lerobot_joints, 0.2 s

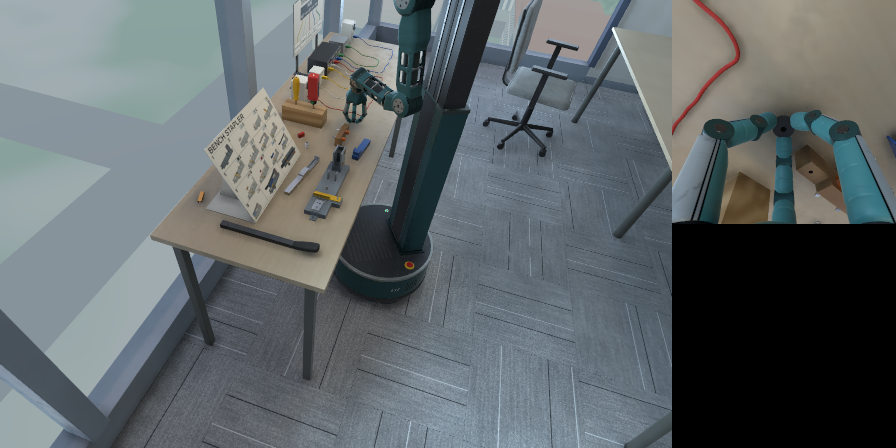R joints 65 -16 109 -27 -62 -136, 151 -251 28, 0 0 -100, 22 98 0, 18, tips 0 -18 152, 15 8 153, -15 9 152. Torso joints 763. Base. Camera 635 1296 1024, -19 -66 -72, -98 21 7
{"j1.pos": 64.6, "j2.pos": -16.3, "j3.pos": 109.3, "j4.pos": -26.5, "j5.pos": -62.2, "j6.pos": -135.9, "grip.pos": 12, "thumb_x.pos": 0.0, "thumb_y.pos": -17.8, "thumb_z.pos": 152.0, "index_x.pos": 14.6, "index_y.pos": 8.4, "index_z.pos": 152.5, "middle_x.pos": -15.0, "middle_y.pos": 8.7, "middle_z.pos": 152.2, "t1.pos": 762.8, "forward.pos": 0.0, "left.pos": 0.0, "turn_left.pos": 0.0}

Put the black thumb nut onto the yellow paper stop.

{"j1.pos": 64.6, "j2.pos": -16.3, "j3.pos": 109.8, "j4.pos": -26.4, "j5.pos": -62.7, "j6.pos": -136.1, "grip.pos": 2, "thumb_x.pos": 0.0, "thumb_y.pos": -12.3, "thumb_z.pos": 149.8, "index_x.pos": 7.2, "index_y.pos": 4.3, "index_z.pos": 148.9, "middle_x.pos": -8.7, "middle_y.pos": 5.1, "middle_z.pos": 149.5, "t1.pos": 762.8, "forward.pos": 0.0, "left.pos": 0.0, "turn_left.pos": 0.0}
